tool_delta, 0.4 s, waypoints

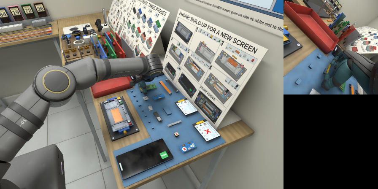R -26 506 603, 1 100 0, -34 0 94, 20, tips 13 14 91, 14 58 92, 5 36 62. Base. Camera 508, -3 66 75, 100 5 0

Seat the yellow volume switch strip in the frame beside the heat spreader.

R500500500500500500496t500503499i500498499m500500497 B500500500
